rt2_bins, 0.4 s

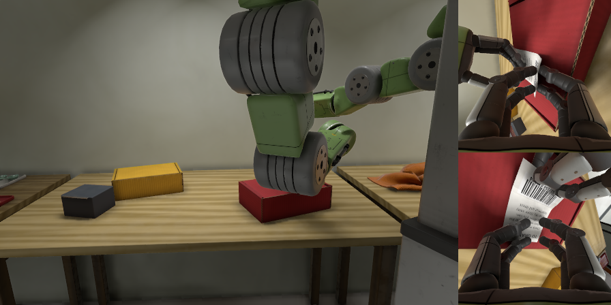R 536 -55 100, -17 42 -89, -36 82 45, 12, tips 18 -13 145, 18 15 147, -18 15 146, -18 -14 146. L 457 -65 109, 76 -1 -65, -65 1 -76, 1, tips 19 13 146, 18 -4 143, -18 -5 143, -18 11 146. Base. Camera -267 433 402, 90 -36 -23, -38 -93 -3

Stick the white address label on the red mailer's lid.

0 127 128 128 128 128 128 181 128 128 128 128 128 128 128 128 128 128 127 128 105 131 133 128 128 128 234 128 132 129 128 121 130 128 121 130 128 134 130 128 128 128
